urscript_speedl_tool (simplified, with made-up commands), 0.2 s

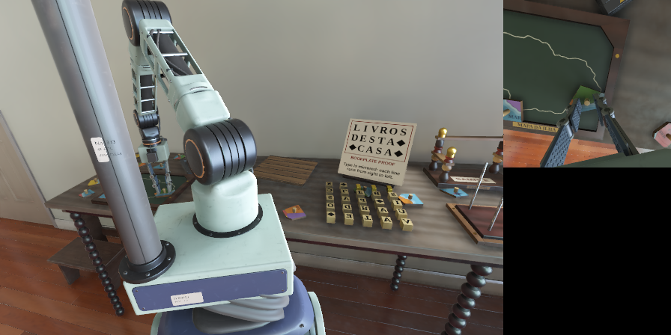R -383 444 831, 0 100 0, 99 0 16, 30. Base. Camera 488, -3 42 91, 100 7 0

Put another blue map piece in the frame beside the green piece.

speedl(in_tool([-0.002, 0.005, -0.078, 0.00, 0.00, 0.00]), a=5)
rq_move(200)
set_base([0.000, 0.000, 0.00])
